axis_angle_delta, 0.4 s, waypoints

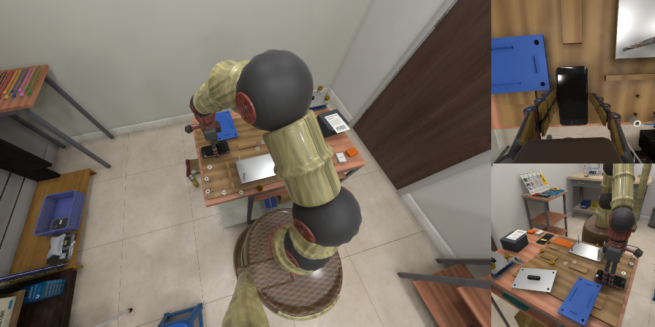R 531 226 43, 0 -1 -100, -100 -6 0, 74. Camera 40 180 761, 46 -10 -88, -21 -98 0

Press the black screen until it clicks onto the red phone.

position: 0.0 0.0 1.0; rotation: -1.00 -0.08 0.03 0.2
